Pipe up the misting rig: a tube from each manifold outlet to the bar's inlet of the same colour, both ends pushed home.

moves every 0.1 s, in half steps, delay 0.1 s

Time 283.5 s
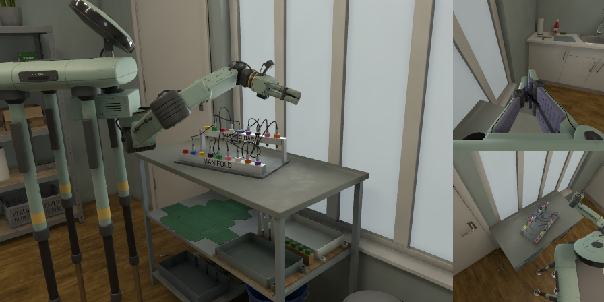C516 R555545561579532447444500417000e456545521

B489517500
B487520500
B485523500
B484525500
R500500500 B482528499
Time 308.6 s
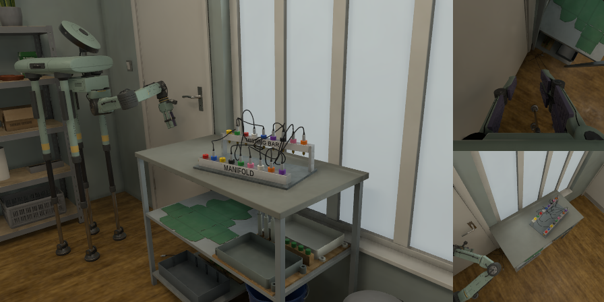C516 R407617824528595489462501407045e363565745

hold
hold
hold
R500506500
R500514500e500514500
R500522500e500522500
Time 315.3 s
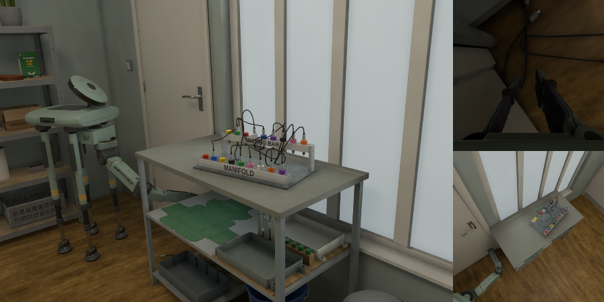C516 R437800800504600493401503483026e365702759

R508522500
hold
hold
hold
hold
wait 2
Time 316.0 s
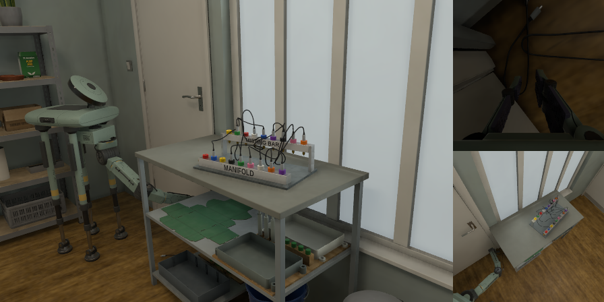C516 R438804800504600494401504486026e365704762

R502526499500502500496
R505552497
R503570497
R503568495
R501564496
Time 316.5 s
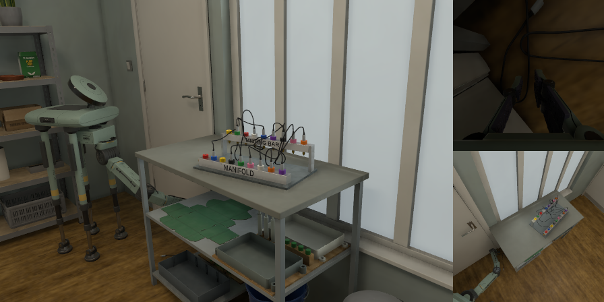C516 R439815799504600494401503486022e366709767

R503552497
R502536499
R500522498
R500510498
R500512498
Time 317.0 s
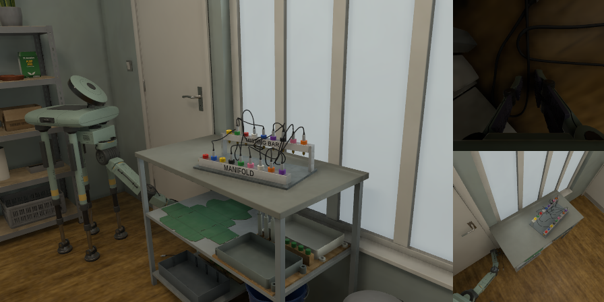C516 R440824799504600494401503486022e366714775

R500512498498500500478
hold
hold
hold
hold
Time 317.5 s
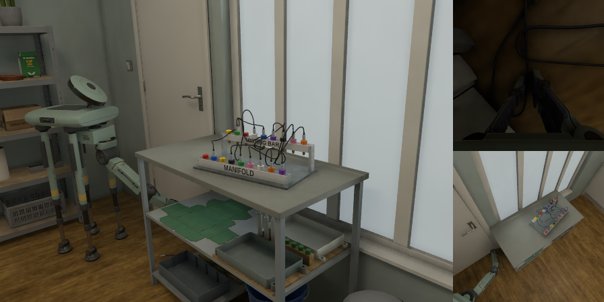C516 R439825798503600494401502486008e366714776

hold
hold
hold
R498484501499502496500e498486475
R491458504
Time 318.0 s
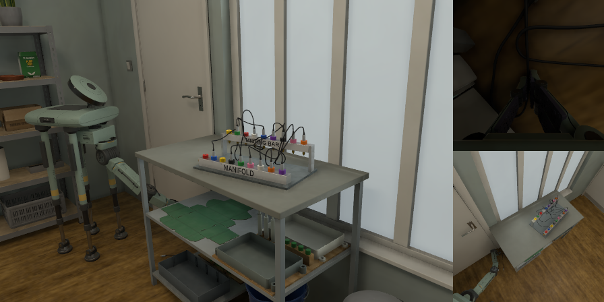C516 R439824799504600494401503486003e366713774

R478420505499500496500
R467398502499500496500
R459388498497500495500e468452414
R456390495497500495500e468448422
R454390495499500494500e466450430
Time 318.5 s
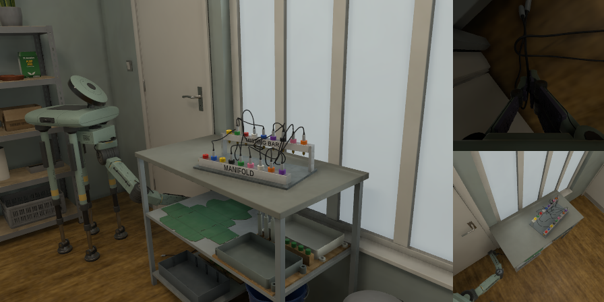C516 R432801799510599492401509486003e360705757

R454392493499500494500e464452436
R459390492498500493500e467450442
R465390493498500493500e471450452
R475388494498500493500e479448462
R483388496497500495500e487448470
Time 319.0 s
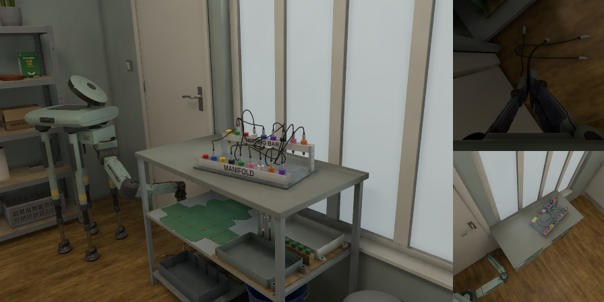C516 R421772798518598491402516486003e351692740

R488388497499500496500e492446475
R490386498499500496500
R491380496499500496500
R492382498499500496500
R494380499499500496500
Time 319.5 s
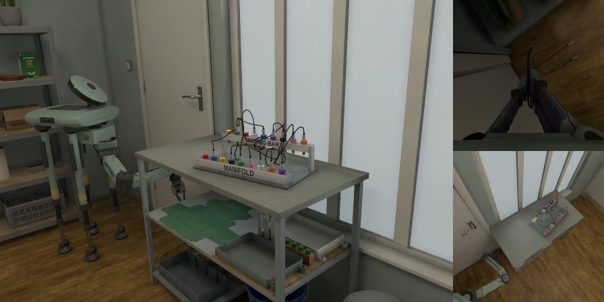C516 R418742797523597490403521486003e347678733

R494384499499500498500e502440492
R496406499499500498500e501446494
R498430500
R500456500
R500478500
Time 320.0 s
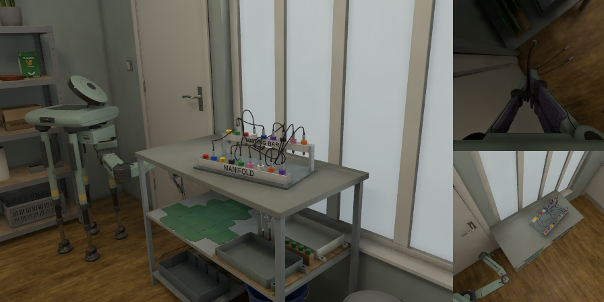C516 R417718796526596489404524486003e347665731

R500492500
hold
hold
hold
hold
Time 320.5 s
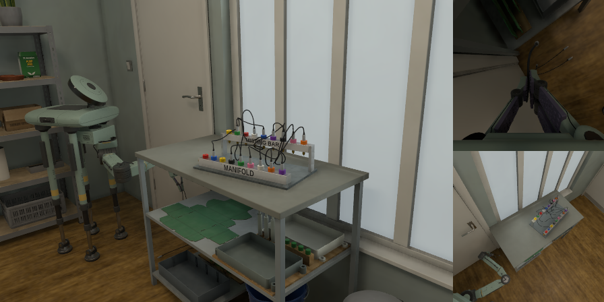C516 R417716796526596489404524486003e347664731

hold
hold
hold
hold
hold
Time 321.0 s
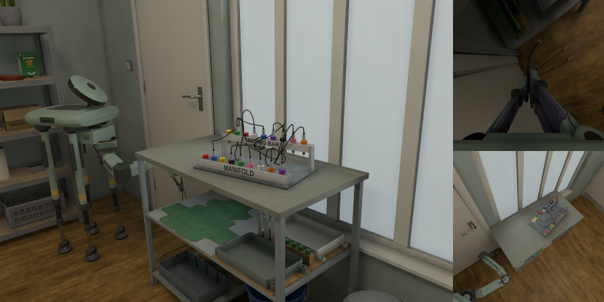C516 R417716796526596489404524486003e347664731

hold
hold
hold
hold
hold
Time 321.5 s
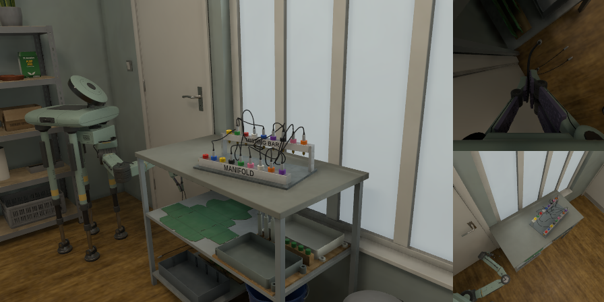C516 R417716796526596489404524486003e347664731

hold
hold
hold
hold
hold
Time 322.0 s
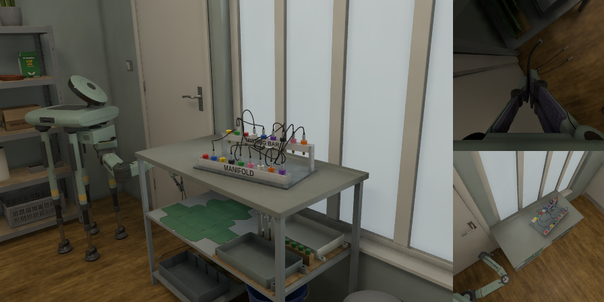C516 R417716796526596489404524486003e347664731

hold
hold
hold
hold
hold
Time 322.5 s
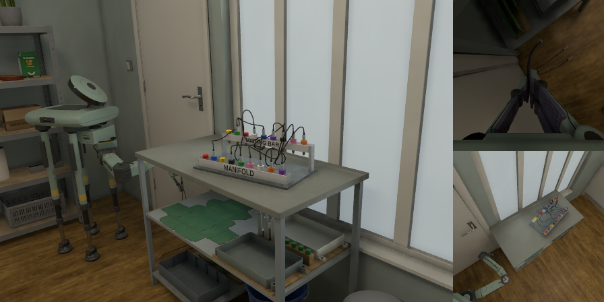C516 R417716796526596489404524486003e347664731

hold
hold
hold
hold
R500494500
R500484500e500482500
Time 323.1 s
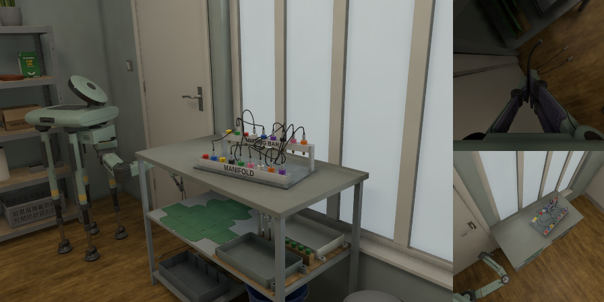C516 R417716796526596489404524486003e347664731

R500470500e500468500
R500460500e500458500
R500452500e500456500
R500446500e500452500
R500448500e500452500
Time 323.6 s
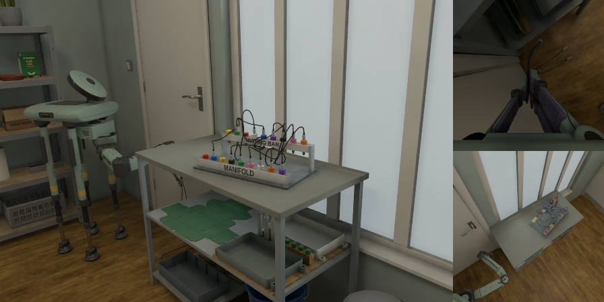C516 R417706796526596489404524486003e347655731

R500456500e500456500
R500458500e500458500
R500456500499500498500e500456500
R500462500e500462500
R500470500500500500500e500470500
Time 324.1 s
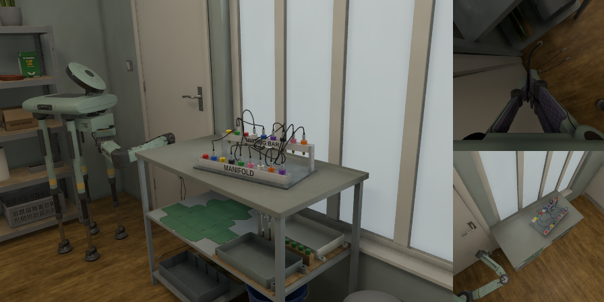C516 R417693796526596488404525486003e347643731

R500472498e498470500
R500462500e500462500
R500458500e500458500
R500458500e500458500
R500462500e500460500
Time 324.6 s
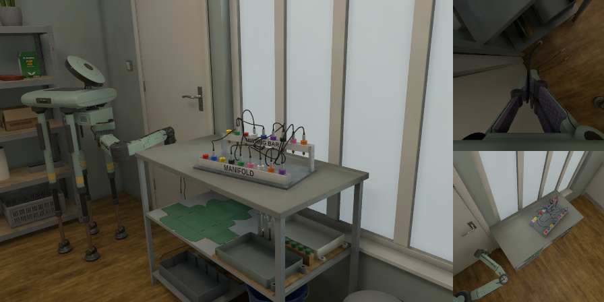C516 R417684796526596488404524486003e347634731

R500462500e500462500
R500464500e500464500
R500466500e500466500
R500468500e500468500
R500472500e500470502
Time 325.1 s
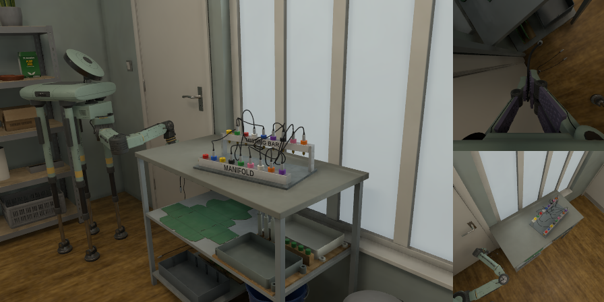C516 R417674796526596488404524486003e347622731

R500480500e498472500
hold
R500500500
hold
hold
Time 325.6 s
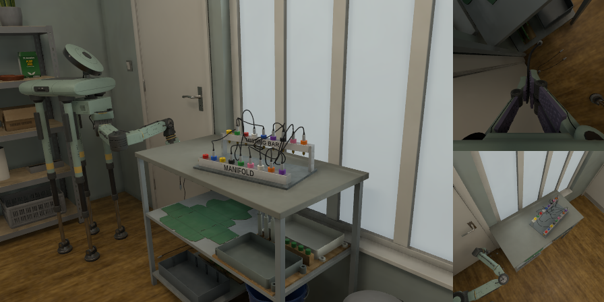C516 R417671796526596489404524486003e347619731

hold
hold
R502470499499502498500
R505436497498504493500
R508398494498506491500
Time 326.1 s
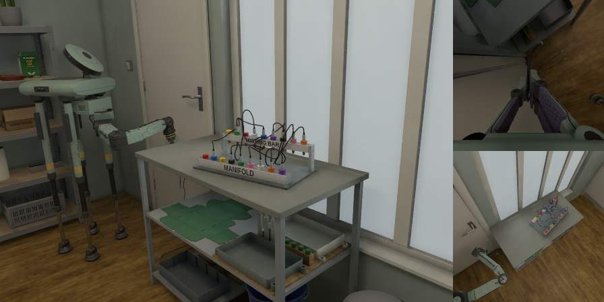C516 R417667796527595488404526486003e347618731

R509376490499508489500e498436501
R512360486497510489500e501426506
R514360487495510488500e493404511
R515360487495510486500e484390515
R514358485496508484500e480402516
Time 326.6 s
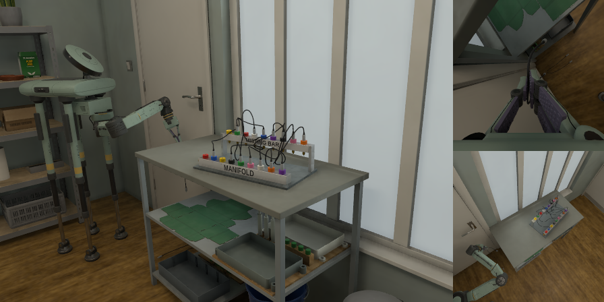C516 R421630793537591482407536494003e346594733

R514360483496508483500e484424517
R516366483494508482500e487436518
R516360483492508475500e485436521
R514360483490508473500e487446521
R514356483489508469500e491454520
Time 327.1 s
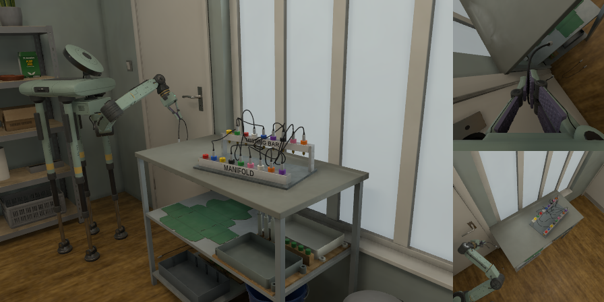C516 R424596789550583475414551497003e342579737

R515352481488508464500e487452521
R517352480489510460500e479450519
R518358476492510459500e477456519
R523374473494510459500e483472510
R529390464496510458500e501496502
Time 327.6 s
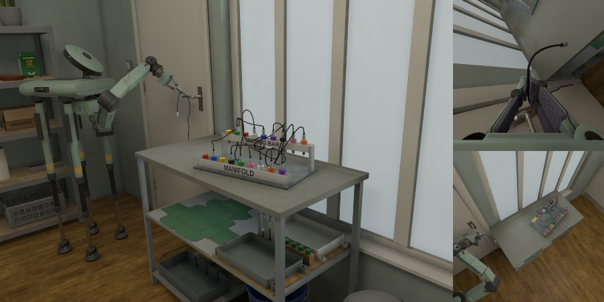C516 R429554783573557463438578498003e337565743

R546408447502512459500e524526494
R565426427508512461500e527536490
R580452410511512466500e536554486
R587480398511510472500e539562485
R590526394511508482500e528568478
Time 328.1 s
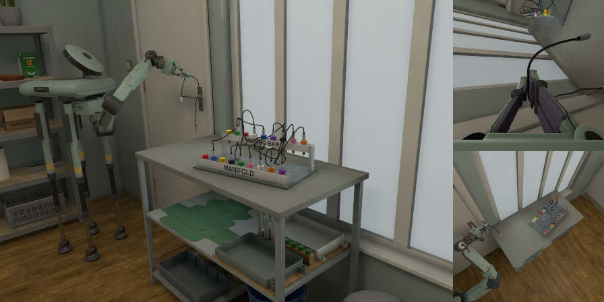C516 R443537767583537458463593508003e343571742

R583562399511506490500e516566475
R577582406509504496500e512568476
R570592416508502502500e511566480
R564604423505502505500e512562484
R563614427504500507500e510564486
